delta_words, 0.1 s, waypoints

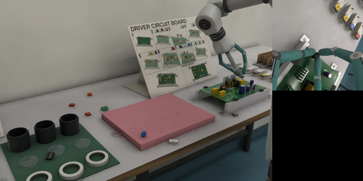R 435 393 1121, 59 80 15, 64 -34 -69, 10, tips 0 -12 199, 8 4 199, -11 6 200. Base. Camera 457, 0 38 92, 100 0 0

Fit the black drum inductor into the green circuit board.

R left 2 down 4 near 2 tipaway 1 tipleft 2 close 10t500503499i498499499m503497498 B500500500
